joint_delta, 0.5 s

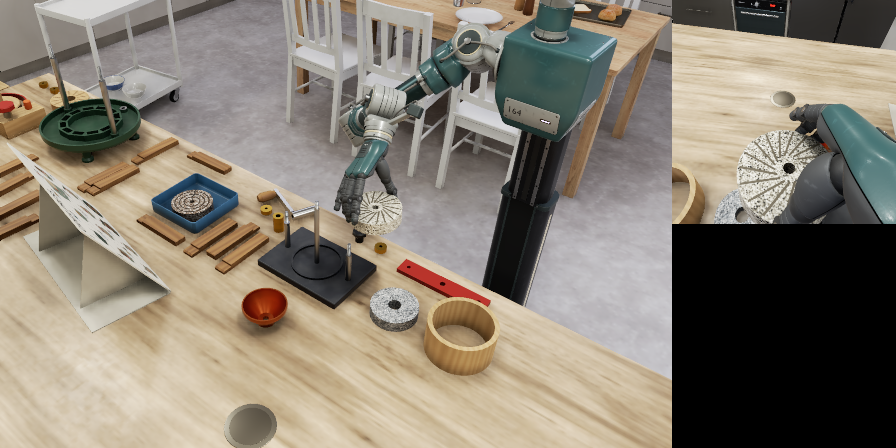R joints 34 39 -23 125 42 -84 65, 534 -98 265, 13 50 -85, 98 -18 4, 96, tips 0 -9 121, 23 120 117, 3 108 126, -16 105 122, -33 115 94. Torso joints 849. Base. Camera 1368 459 1020, -61 -49 -63, -64 77 2

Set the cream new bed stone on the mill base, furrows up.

R503499499502500496501497t499533504i500500501m500480501r503481503l500500500 B501409500
